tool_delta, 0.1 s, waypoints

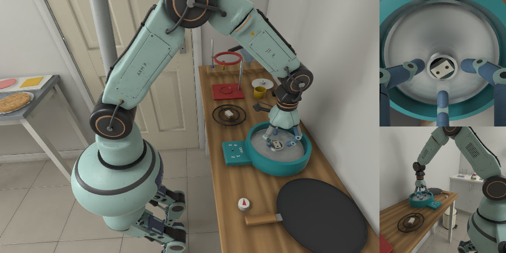R 274 554 519, 3 100 0, 89 -3 45, 56, tips 0 -36 146, 31 18 146, -31 18 146. Base. Camera 625, -5 67 74, 100 8 0

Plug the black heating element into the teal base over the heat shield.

R508505484503500500496t500501500i499500500m499501500 B500500500
